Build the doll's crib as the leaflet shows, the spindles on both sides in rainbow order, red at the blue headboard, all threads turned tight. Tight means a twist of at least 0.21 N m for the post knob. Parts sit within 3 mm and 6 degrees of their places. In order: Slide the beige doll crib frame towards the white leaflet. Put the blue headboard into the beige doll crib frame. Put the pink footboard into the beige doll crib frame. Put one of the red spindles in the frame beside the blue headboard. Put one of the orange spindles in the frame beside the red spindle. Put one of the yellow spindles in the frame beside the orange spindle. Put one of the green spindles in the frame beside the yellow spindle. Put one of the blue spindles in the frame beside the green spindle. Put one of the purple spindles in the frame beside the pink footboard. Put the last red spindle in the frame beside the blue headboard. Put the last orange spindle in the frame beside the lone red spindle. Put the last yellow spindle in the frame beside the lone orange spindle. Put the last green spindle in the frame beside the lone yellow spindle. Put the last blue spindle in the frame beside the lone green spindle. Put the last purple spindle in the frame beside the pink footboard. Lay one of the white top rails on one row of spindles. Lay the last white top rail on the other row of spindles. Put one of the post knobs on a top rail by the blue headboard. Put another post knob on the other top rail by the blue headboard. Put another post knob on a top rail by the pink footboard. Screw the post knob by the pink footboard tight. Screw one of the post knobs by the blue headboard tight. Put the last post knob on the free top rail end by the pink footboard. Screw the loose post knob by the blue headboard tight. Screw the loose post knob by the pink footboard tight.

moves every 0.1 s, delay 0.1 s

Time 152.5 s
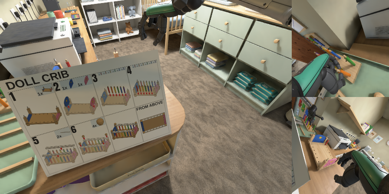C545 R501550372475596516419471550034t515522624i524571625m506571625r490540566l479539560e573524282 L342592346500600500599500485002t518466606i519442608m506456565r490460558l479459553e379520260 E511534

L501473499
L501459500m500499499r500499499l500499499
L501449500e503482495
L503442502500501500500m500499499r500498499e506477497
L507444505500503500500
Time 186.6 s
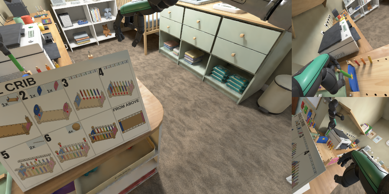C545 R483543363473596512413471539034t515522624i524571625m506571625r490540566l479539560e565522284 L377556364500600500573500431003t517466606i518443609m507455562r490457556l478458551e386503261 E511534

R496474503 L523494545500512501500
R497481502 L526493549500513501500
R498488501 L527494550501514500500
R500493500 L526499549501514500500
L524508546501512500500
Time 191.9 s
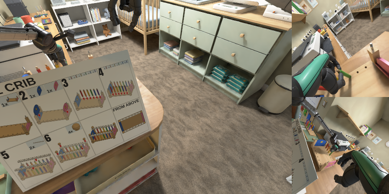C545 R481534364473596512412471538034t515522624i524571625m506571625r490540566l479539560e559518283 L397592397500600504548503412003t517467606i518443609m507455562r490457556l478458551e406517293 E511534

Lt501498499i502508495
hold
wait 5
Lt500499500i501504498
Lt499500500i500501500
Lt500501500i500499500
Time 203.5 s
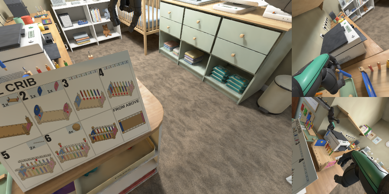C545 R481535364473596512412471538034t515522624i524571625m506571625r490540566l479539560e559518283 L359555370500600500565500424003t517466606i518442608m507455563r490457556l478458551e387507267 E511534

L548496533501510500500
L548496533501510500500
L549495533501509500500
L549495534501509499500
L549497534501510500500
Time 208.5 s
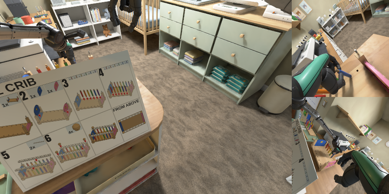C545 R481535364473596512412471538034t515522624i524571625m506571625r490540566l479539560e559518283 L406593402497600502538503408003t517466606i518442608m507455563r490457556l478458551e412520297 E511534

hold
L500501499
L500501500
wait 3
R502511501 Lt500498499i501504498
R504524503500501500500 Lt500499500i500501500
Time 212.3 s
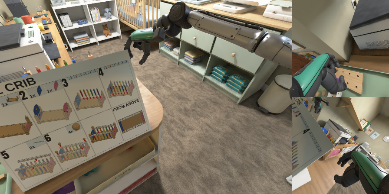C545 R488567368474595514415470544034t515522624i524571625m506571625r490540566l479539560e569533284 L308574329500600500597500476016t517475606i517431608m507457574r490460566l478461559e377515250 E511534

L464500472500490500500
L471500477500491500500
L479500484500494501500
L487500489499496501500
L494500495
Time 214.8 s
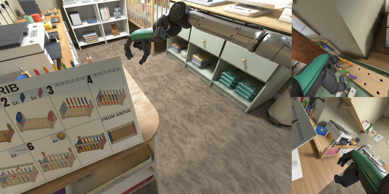C545 R488567368474595514415470544034t515522624i524571625m506571625r490540566l479539560e569533284 L292574317500600500600500492016t517475606i517431608m507457574r490460566l478461559e376521253 E511534

R501500500
L500504500
L499512499
L499519498
L500521499
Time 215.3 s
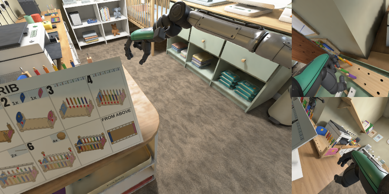C545 R488567368474595514415470544034t515522624i524571625m506571625r490540566l479539560e569533284 L292580316500600500600500492016t517475606i517431608m507457574r490460566l478461559e376523253 E511534

L500517500
L500511500
L500506500
hold
hold
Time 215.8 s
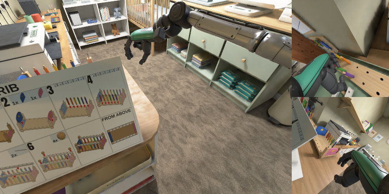C545 R488567368474595514415470544034t515522624i524571625m506571625r490540566l479539560e569533284 L292584316500600500600500492016t517475606i517431608m507457574r490460566l478461559e375525253 E511534

hold
L501508501
L501517501
L501523501
L500521500
L500516500
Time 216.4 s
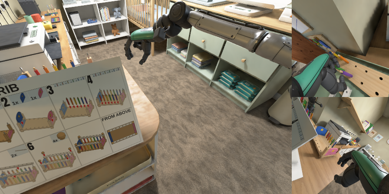C545 R488567368474595514415470544034t515522624i524571625m506571625r490540566l479539560e569533284 L292591317500600500600500492016t517475606i517431608m507457574r490460566l478461559e375529253 E511534

L501510500
L501504500
L500501500
hold
hold
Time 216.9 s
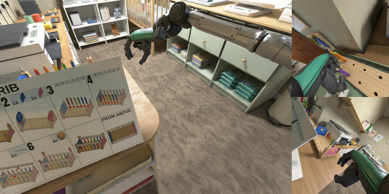C545 R488567368474595514415470544034t515522624i524571625m506571625r490540566l479539560e569533284 L292594317500600500600500492016t517475606i517431608m507457574r490460566l478461559e375531254 E511534

hold
Lt500495500i500505499
hold
Li500505500
Li500505500
Lt500499500i501505500
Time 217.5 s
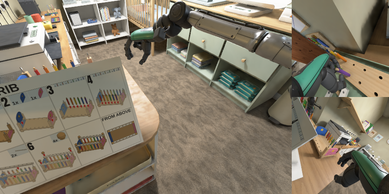C545 R488567368474595514415470544034t515522624i524571625m506571625r490540566l479539560e569533284 L292594317500600500600500492009t517470606i518436608m507457574r490460566l478461559e375531254 E511534

Lt500498500i501505500
Lt500497500i501505500
Lt500496500i500505500
Lt500501500i500501500
Lt500498498i500502498m500500499r500500499l501500499
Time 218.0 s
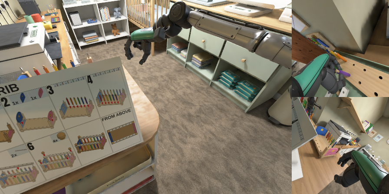C545 R488567368474595514415470544034t515522624i524571625m506571625r490540566l479539560e569533284 L292594317500600500600500492003t517468607i518442609m507457574r490460566l478461559e375531254 E511534

Lt501495497i501504496m500500497r500500497l501500497
Li501504497
Li501506497m500500497r500500497l501500497
Lt500498499i501505498m500500497r500500497
Lt499500500i500503499m500500497r500500497l500500498
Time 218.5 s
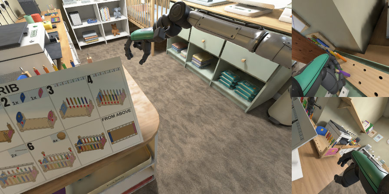C545 R488567368474595514415470544034t515522624i524571625m506571625r490540566l479539560e569533284 L292594317500600500600500492002t518466606i518442608m507457571r490460562l479461556e375531254 E511534

Lt499499500i501504499m500500497
Lt499498499i501505498m500500497r500499498l500499498
hold
L501496499m500499498
L501490499r499499499l500499499
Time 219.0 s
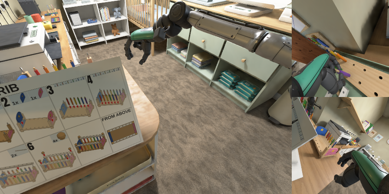C545 R488567368474595514415470544034t515522624i524571625m506571625r490540566l479539560e569533284 L292594317500600500600500492003t518467606i519442608m507456566r490459559l479460553e375531253 E511534

L500480500
L500471500t500499499i501503498
L500457500m500500501r500499500l500501501
L501446500i500503498m500500502r500500501
L504441502500501500500e505475498
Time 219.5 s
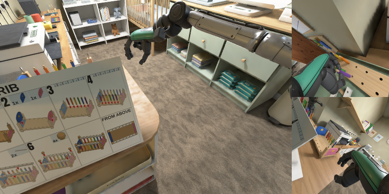C545 R488567368474595514415470544034t515522624i524571625m506571625r490540566l479539560e569533284 L292580317500600500600500492003t518467606i519442608m507456566r490458559l478459553e376523252 E511534

L510445505500503500500e505474498
L523457516500507500500e506475494
R500500500 L537473526500511499500
L546486532500514499500i501504498r500500501l501500501
L548492533500515500500
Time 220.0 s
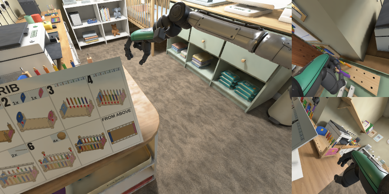C545 R488567368474595514415470544034t515522624i524571625m506571625r490540566l479539560e569533284 L305559326500600500598500478003t518467606i518442608m507456567r490459560l478460554e378512250 E511534

L549496533500515500500t499498499i501505498m500500499r500499499l501500500
L549497534501515499500i501505497m500500498r500499498l500499498
L549497534501515499500t500497498i501506497m500500497r500499497e503493505
L549497534501515499500t500496498l500499498
L549497534500515500500m500500498r500499498
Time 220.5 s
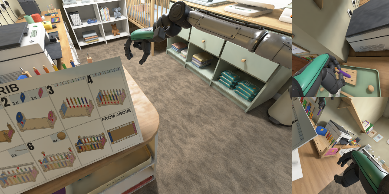C545 R488567368474595514415470544034t515522624i524571625m506571625r490540566l479539560e569533284 L327557341499600500590500456003t518466606i519442608m507455565r490458558l478459552e380507250 E511534

L549497534500515500500
L549497534500515499500l500500499
L549497533501514499500e508494516
L549496533501514499500
L549495533501515500500
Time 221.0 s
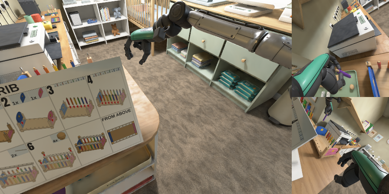C545 R488567368474595514415470544034t515522624i524571625m506571625r490540566l479539560e569533284 L352556358500600500576500435003t518466606i519442608m507456563r490457556l478458551e383505258 E511534

L548496534501515500500
L548496534501515500500
L548496534501515500500
L548495534501515500500
L548495534501514500500
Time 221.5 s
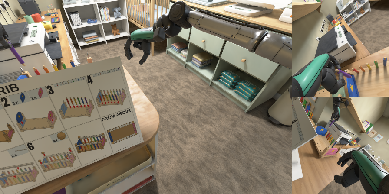C545 R488567368474595514415470544034t515522624i524571625m506571625r490540566l479539560e569533284 L379555376499600500554500416002t518466606i519442608m507456563r490457556l478458551e391502270 E511534

L548495534501514500500
L549496533501514500500
L548496533501515500500
L547500533501515500500
L544507532501514500500
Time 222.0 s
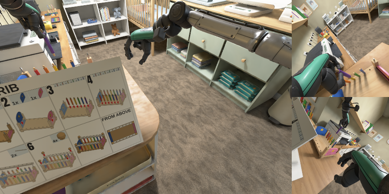C545 R488567368474595514415470544034t515522624i524571625m506571625r490540566l479539560e569533284 L401554391499600500534500406002t518466606i519442608m507456563r490457556l478458551e404503285 E511534

L535525525501510500500
L522542517501506500500
L509552508501503499500
L502552503
L499547500
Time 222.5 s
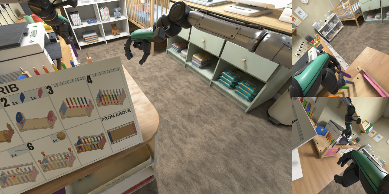C545 R488567368474595514415470544034t515522624i524571625m506571625r490540566l479539560e569533284 L415574400500600500521500402002t518466606i519442608m507456563r490457556l478458551e410512293 E511534

L499538500t500499499i501505497
L500525500t499500500i501504498m500500501r500500501l501500501
L499515500m500500503r500501502l501501502
L500507500r500501503l501501503
L499503500500500501500m500500503
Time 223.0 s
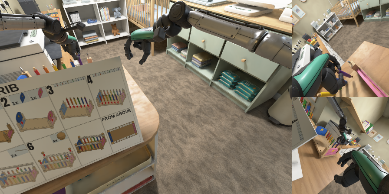C545 R488567368474595514415470544034t515522624i524571625m506571625r490540566l479539560e569533284 L414586401501600500521500402003t517467607i519443608m507456565r490458558l479459552e410516295 E511534

hold
L500500499
Lt500498499
Li500504497m500500499
Lr500500499l500500499
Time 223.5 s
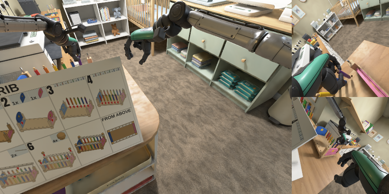C545 R488567368474595514415470544034t515522624i524571625m506571625r490540566l479539560e569533284 L414587401500600500521500402003t517467607i519443608m507456567r490458560l479459554e410516295 E511534

Li501505497m500500498
Lt500499499i501504498
L500500501501500498500m500500501
L499502502501500496500r500500501l500500501
L499504503502500495500
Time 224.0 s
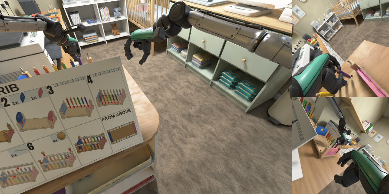C545 R487567368474595514415470544034t515522624i524571625m506571625r490540566l479539560e569533284 L414587401501600501521501402003t517467606i519442608m507456566r490458559l478460553e410517295 E511534

L499503502501500496500
L500501501501500498500
hold
hold
hold
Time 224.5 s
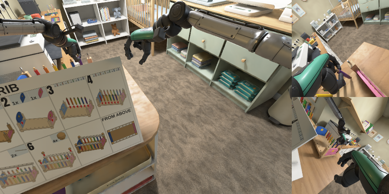C545 R488567368474595514415470544034t515522624i524571625m506571625r490540566l479539560e569533284 L414588402506600502521501402003t517467606i519442608m507456567r490458560l478460554e409518295 E511534

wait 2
L500501500
L501502501
L501504501
L500504500
L500504499
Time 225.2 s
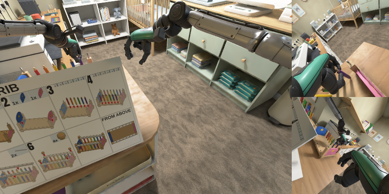C545 R488567368474595514415470544034t515522624i524571625m506571625r490540566l479539560e569533284 L415590402506600502521501402003t517467606i519442608m507456567r490458560l478460554e409519295 E511534

L500504499
L500503500
hold
hold
hold
L500502500r500500499
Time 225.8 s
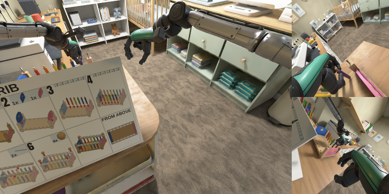C545 R488567368474595514415470544034t515522624i524571625m506571625r490540566l479539560e569533284 L415591402506600502521501402003t517467606i519442608m507456567r490458560l478460554e409520295 E511534

L500504500
L500506500r500501500
L500505499t501499499
L500504499t501498499i501505497m500500499r500500499l501500499
hold
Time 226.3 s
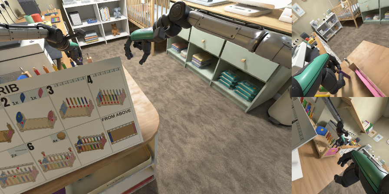C545 R488567368474595514415470544034t515522624i524571625m506571625r490540566l479539560e569533284 L415593402506600502521501402003t518467606i519442608m507456567r490459559l478460554e409521296 E511534

Lt500499500i500503498
L500502500i500504498
Lm500500501r500500501l500500501
Lt500498499
Lm499500500r499500500
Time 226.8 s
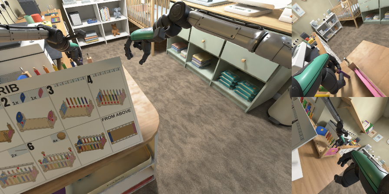C545 R488567368474595514415470544034t515522624i524571625m506571625r490540566l479539560e569533284 L415593402506600502521501402003t518467607i518443607m506456566r490458559l479460554e410521296 E511534

Lt500497498i501505498m500500499r499499499l500499499
Lt500496498m500500498r500499498l500499498
R507497500 Lt500498499i501503499m500500499r500500499l500500499
R519491499 Lt500500501i500501500m500500501r500501501l500501501
R534484499 Lt500501500i500499500
R545479498 Lt500502500i499498500
R551476498e530491489 L500499500t500503499i500497499
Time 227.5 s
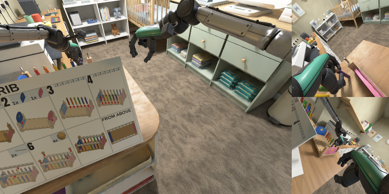C545 R499561368474595514415470544034t515522624i524571625m506571625r490540566l479539560e577532282 L415594402506600502521501402005t518468607i518441608m507456566r490459559l478460554e410521296 E511534

R553475497e529490488 Lt500503500i500497500
R552474497e525491488 L500486500t499508501i499491500m500501503r500500502l501500502e501492499
R551476497e521494490 L500465499t499505500m500501505r500502503l501502503e499483495
R546478498e516493491 L496449496500498500500m500500506r500502503e495476490
R539482498e512494493 L487451489500495499500r500501503l501501503e489475485
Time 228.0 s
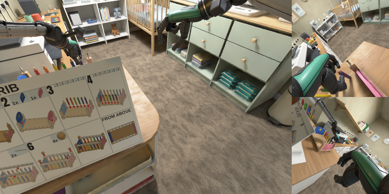C545 R523550367474595514415470544034t515522624i524571625m506571625r490540566l479539560e590528276 L415585402506600502521501402016t517475607i517432607m507457570r490460562l479461556e409515294 E511534

R529486498 L475465481499491499500m500500503e484477479
R519491499 L463482472499486500500r500500502
R510494500 L455495467499483500500r500500502l500500501
L453500465499482500500
L453502465498482500500r500499501l500499501
